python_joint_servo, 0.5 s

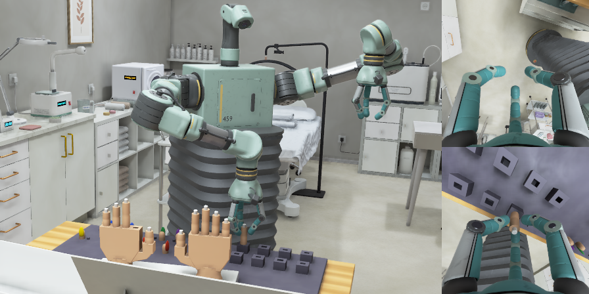R joints 91 35 -112 114 -122 83 10, 433 -155 81, -1 0 -100, -69 -72 0, 24, tips 0 -20 147, 18 10 147, -18 10 147. L joints 119 53 -91 109 -115 133 -80, 418 280 388, 0 0 -100, 0 -100 0, 39, tips 0 27 147, 24 -14 147, -24 -14 147. Torso joints 477. Base. Camera 1745 -935 653, -86 46 -22, 46 89 4
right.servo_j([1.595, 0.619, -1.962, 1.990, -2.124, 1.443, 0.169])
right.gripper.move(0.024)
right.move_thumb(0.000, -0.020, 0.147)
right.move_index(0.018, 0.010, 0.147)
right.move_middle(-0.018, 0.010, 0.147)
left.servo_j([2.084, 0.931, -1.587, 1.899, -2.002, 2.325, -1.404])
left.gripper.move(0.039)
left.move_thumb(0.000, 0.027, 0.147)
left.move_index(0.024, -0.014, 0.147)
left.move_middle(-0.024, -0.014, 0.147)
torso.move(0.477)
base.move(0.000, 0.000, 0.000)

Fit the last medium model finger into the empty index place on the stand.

right.servo_j([1.569, 0.614, -1.973, 1.974, -2.144, 1.421, 0.177])
right.gripper.move(0.000)
right.move_thumb(0.000, -0.014, 0.146)
right.move_index(0.008, 0.005, 0.146)
right.move_middle(-0.011, 0.006, 0.145)
left.servo_j([2.085, 0.930, -1.588, 1.898, -2.002, 2.326, -1.405])
left.gripper.move(0.040)
